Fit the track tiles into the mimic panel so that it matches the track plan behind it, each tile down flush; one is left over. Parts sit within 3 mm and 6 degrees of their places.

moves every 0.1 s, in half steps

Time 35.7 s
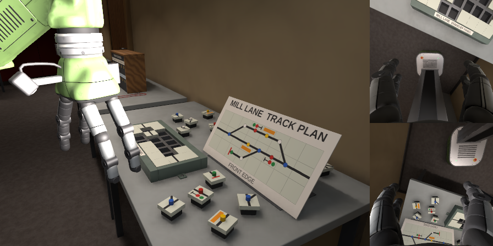C520 R464544340500600500426500568126t518426647i518574647m482574647r482426647e396507365 L415540453500600500574500432126t518574647i518426647m482426647r482574647e344504437

R497498499 L497500499
R498504501 L498504501
R498520501e500520500 L498518501e500520500
R497536499e498536501 L498534501e500536500
R497542499e498544501 L497544499e498544501
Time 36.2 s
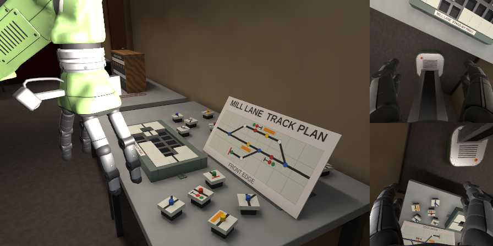C520 R464550340500600500426500567126t518426647i518574647m482574647r482426647e396511365 L415546453500600500574500432126t518574647i518426647m482426647r482574647e344508437

R498538501e500542500 L498540501e500540500
R498528501e500532500 L496528501e500532500
L496512499
L497502499
hold
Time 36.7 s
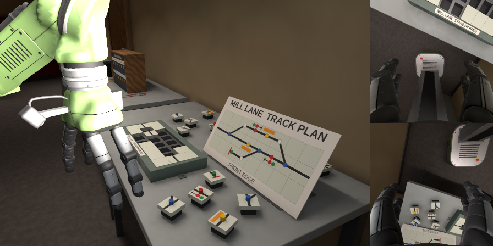C520 R465555340500600500426500568126t518426647i518574647m482574647r482426647e397517365 L415551453500600500574500432126t518574647i518426647m482426647r482574647e344515437

hold
hold
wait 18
R502516508500496500500t500503500i500498500m500498500r500502500 L496516501500494500500t500497500i500503500m500503500r500497500
R512536517500490500500t500508500i500492500m500492500r500508500 L497536503500486500500t500492500i500509500m500509500r500491500
R528552535499482498500t500512500i500488500m500488500r500512500e504520499 L497552505499474498500t500488500i500512500m500512500r500488500e492530501
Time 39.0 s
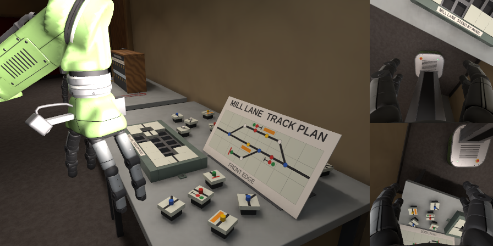C520 R466559342499600500424500565124t518430647i518570647m482570647r482430647e397520365 L414555454500600500577500436124t518570647i518430647m482430647r482570647e344518437

R542562554499472498500t500510500i500489500m500489500r500511500e500508500 L498562507499460498500t500489500i500511500m500511500r500489500e489530499
R559566574502460499500t500508500i500489500m500489500r500511500 L497566511500442500500t500492500i500511500m500511500r500489500
R573564590502452499500t500506500i500489500m500489500r500511500 L499566515500430500500t500494500i500511500m500511500r500489500
R577564597501450497500t500505500i500489500m500489500r500511500 L500566519500426500500t500495500i500511500m500511500r500489500
R577564597501448497500t500506500i500489500m500489500r500511500 L500566521502424499500t500494500i500511500m500511500r500489500
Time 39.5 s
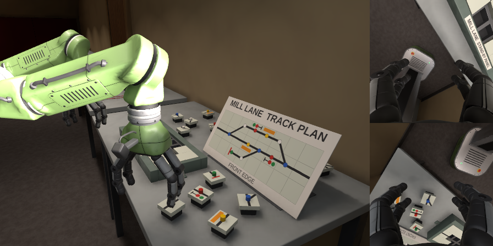C520 R483577363499600500405499532092t518444647i518552647m482552647r482448647e407525365 L414573457500600499599500486092t518556647i518448647m482448647r482552647e343529438

R577550597501448497500t500507500i500489496m500489496r500511496 L498562521502424499500t500493499i500511495m500511495r500489495
R576530595501448497500t500508500i500489492m500489492r500511492 L497554522499426498500t500492500i500511491m500511491r500489491
R576514593501448497500t500508499i500488486m500488486r500512486 L497532522499424498500t500492499i500512485m500512485r500488485
R575502590503450497500t500509495i500489487m500489487r500511487 L497508524500424500500t500491495i500512488m500512488r500488488
R568496583503454497500t500509492i500490492m500490492r500510492 L496498527500424500500t500491492i500511493m500511493r500489493
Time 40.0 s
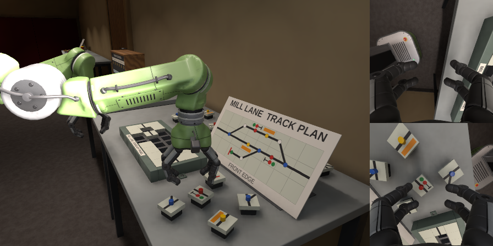C520 R505585389499600499401499484060t518456645i518533634m482533634r482467634e430524373 L415585464500600499583500556060t518544645i518468633m482468633r482532633e343536439

R558494572501460497500t500509489i500490496m500490496r500510496 L495498529502426499500t500491489i500510498m500510498r500489498
R545494555501468497500t500512488i500494499m500494499r500506499 L493500530502426499500t500488488i500506499m500506499r500494499
R531496538501476497500t500510492i500495500m500495500r500505500 L491500530500424500500t500490492i500506499m500506499r500494499
R517496522501486497500t500508496i500495500m500495500r500505500 L491498530500424500500t500492496i500504500m500504500r500496500
R508496512501492497500t500506499e509518508 L489498531500426500500t500495499r500497500e504500507
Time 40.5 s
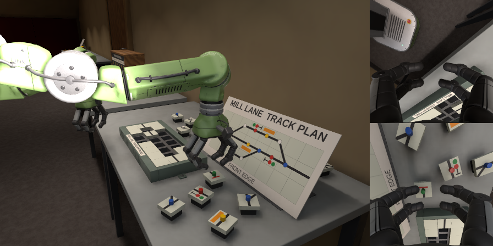C520 R516585402499600499409499458034t518472631i518523631m482523631r482477631e443519380 L413585472500600500525500597033t518527631i518478630m482478630r482521630e344538441

R502498506t500505500 L487498533500426500500t500495500
Ri500499500m500499500r500501500 L487498531500426500500i500501500
Rt500504499i500497499m500497499r500503499 L488498529500432500500t500496499i500504498m500504498r500496498
Rt500502499i500499500m500499500r500501500 L486500523500442500500t500498500i500501500m500501500r500499500
Ri500498499m500498499r500502499 L489498518500456500500t500499499i500502499m500502499r500498499
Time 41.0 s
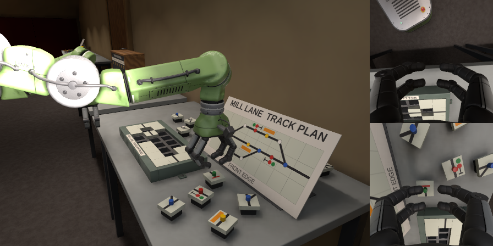C520 R517585403500600500410500457024t518479630i518519630m482519630r482481630e443522380 L411585480500600500461500592024t518521630i518482630m482482630r482518630e344539444

Rt500501500i500501500m500501500r500499500 L490498514500468500500t500499501i500498501m500498501r500502501
L492500509500480500500
Rr500499501 L495500504500490500500
hold
hold
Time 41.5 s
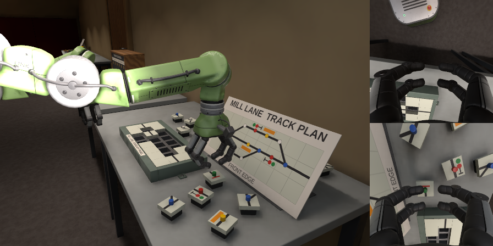C520 R517585403500600500410500457024t518480630i518520630m482520630r482480631e443522380 L410585482500600500445500584024t518520631i518480631m482480631r482520631e344539444

hold
hold
R496496499 L496498499
hold
R496496499 L496498499
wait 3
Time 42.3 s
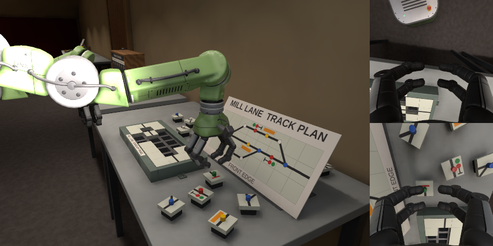C520 R516585403500600500410500457024t518480630i518520630m482520630r482480631e443522380 L409585482500600500446500584024t518520631i518480631m482480631r482520631e344539444

B502501497
B507506490
B514512479
L497502505 B522518468
B529523458
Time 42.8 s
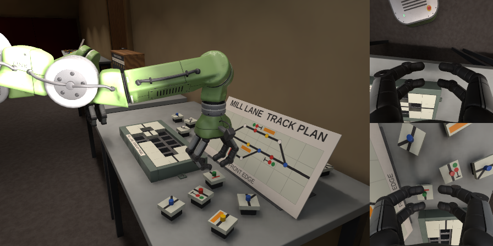C520 R518585399500600500407500462024t518480630i518520630m482520630r482480631e443522382 L415584485500600500451500587024t518520631i518480631m482480631r482520631e348539452

B536528448
B541532440
B546535434
B550538429
B552539425
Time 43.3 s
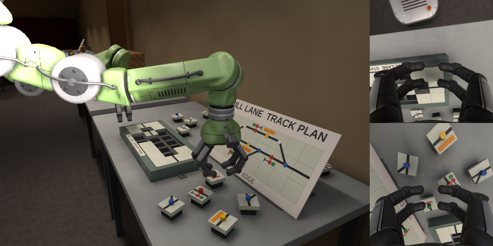C520 R521585389500600500401500485024t518480630i518520630m482520630r482480631e444522388 L441585496500600500472500596024t518520631i518480631m482480631r482520631e368539479

B553540423
B553539423
B553539424
B551538427
B547536433
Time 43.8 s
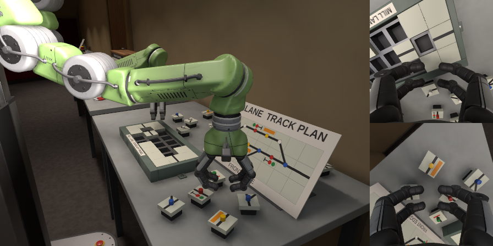C520 R521585374500600500401500514024t518480630i518520630m482520630r482480631e447522396 L476585500500600499501501600024t518520631i518480631m482480631r482520631e401539504

B542532440
B536528447
B530524455
B524519464
B516513475
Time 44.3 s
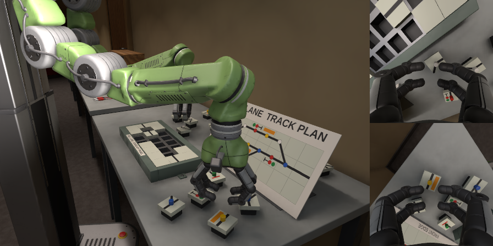C520 R519585364500600500406500533024t518480630i518520630m482520630r482480631e450522400 L499585497500600499521501598024t518520631i518480631m482480631r482520631e426539515

B509507487
hold
hold
hold
hold
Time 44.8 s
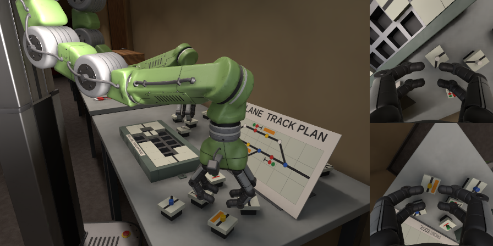C520 R518585363500600500406500535024t518480630i518520630m482520630r482480631e451522400 L501585495500600500523500597024t518520631i518480631m482480631r482520631e429539516

hold
hold
hold
hold
hold
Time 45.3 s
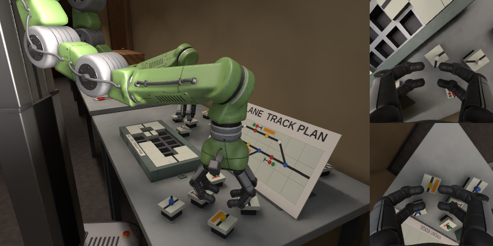C520 R519585363500600500406500535024t518480630i518520630m482520630r482480631e451522400 L502585495500600500523500597024t518520631i518480631m482480631r482520631e429539516

L500518515
L503538524
L502538518
L499530509t500497500i500503500m500503500r500497500
L497528503t500497499i500503499m500503499r500497499
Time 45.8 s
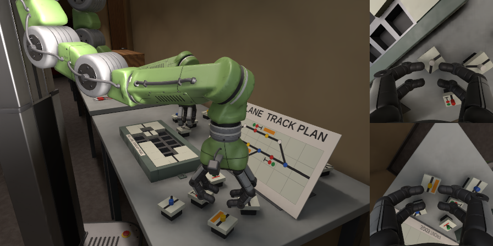C520 R519585363500600500406500535024t518480630i518520630m482520630r482480631e451522400 L502593499500600499523501597023t518520631i518480631m482480631r482520631e428542517

L498524501t500496497i500506497m500506497r500494497
L498518501t500496500i500504500m500504500r500496500
L497512503i500504501m500504501r500496501
R499498503 L499504503t500498501i500503501m500503501
Lt500497500i500504500m500504500r500496500
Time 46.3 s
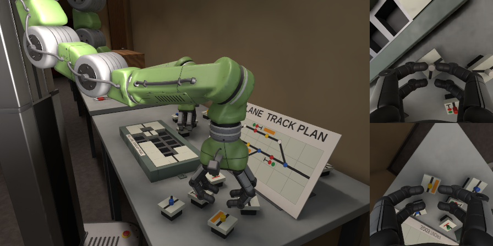C520 R519585363500600500406500535024t518480630i518520630m482520630r482480631e451522400 L502597499500600500523500597012t518514630i518486630m482486630r482514630e428543518

Lt500497500i500505500m500505500r500495500
Lt500496500i500502500m500505500r500495500
Lt500502500i500499500m500505500r500495500
Lt500502500m500505500r500495500
Lt500499499i500502499m500501499r500499499
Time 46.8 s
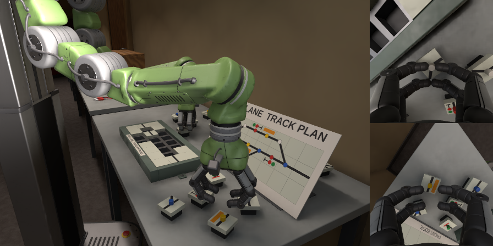C520 R519585363500600500406500535024t518480630i518520630m482520630r482480631e451522400 L502597499500600500523500597010t518514630i518487630m482493631r482507631e428543518

Lt500496498i500506497m500503497r500497497
L498492501t500493497i500509495m500506495r500494495
L498482501i500510495m500507495r500493495
L498468501t500494497m500507496r500493496
L496456501
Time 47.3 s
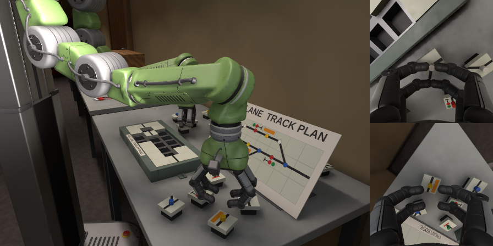C520 R519585363500600500406500535024t518480630i518520630m482520630r482480631e451522400 L502592499500600500523500597007t518512630i518489630m482494629r482506629e428542517

L492450496r500493497
L484448488
L467456477
L452466463
L432482446
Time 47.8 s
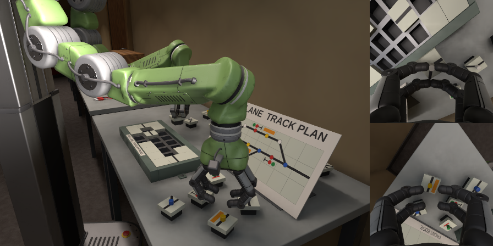C520 R519585363500600500406500535024t518480630i518520630m482520630r482480631e451522400 L494581492501600500523500597007t518512630i518489630m482494629r482506629e424539517

L419494436
L411498432
L411500432
L419502437501500502500
L432504446
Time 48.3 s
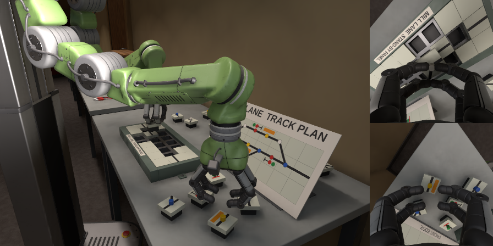C520 R519585363500600500406500535024t518480630i518520630m482520630r482480631e451522400 L471581473501600501523499597007t518512630i518489630m482494629r482506629e413541518

L447510458
L461520470
L476522483
L487518492
L493510498
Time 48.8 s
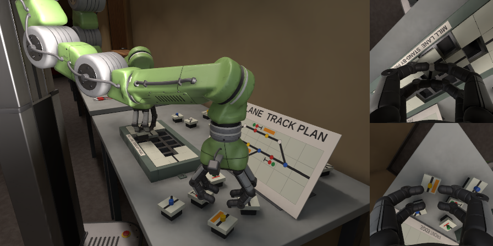C520 R519585363500600500406500535024t518480630i518520630m482520630r482480631e451522400 L464586467500600501523499597007t518512630i518489630m482494629r482506629e411544519

L496504501
hold
hold
R506518513 L500512500
R513538521 L500526500499498498500
R509538516 L500528500
